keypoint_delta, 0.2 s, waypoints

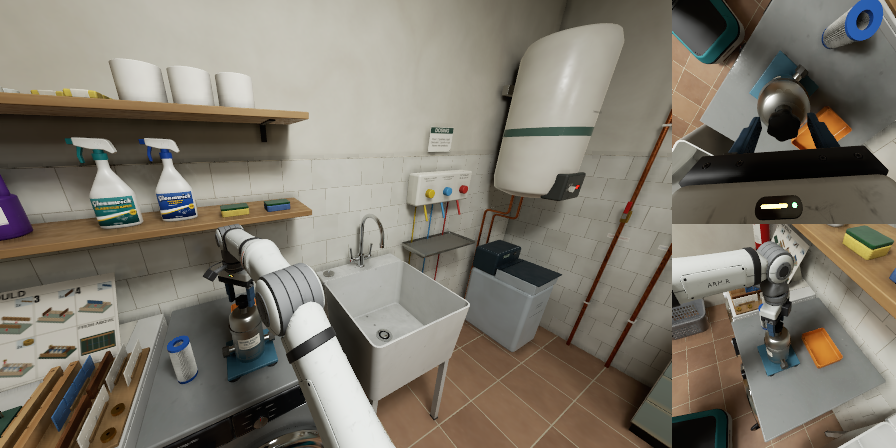R -309 480 609, 0 100 0, -95 0 32, 66. Camera 721, 0 33 94, 100 0 0

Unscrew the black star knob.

R500502501500501499500501499
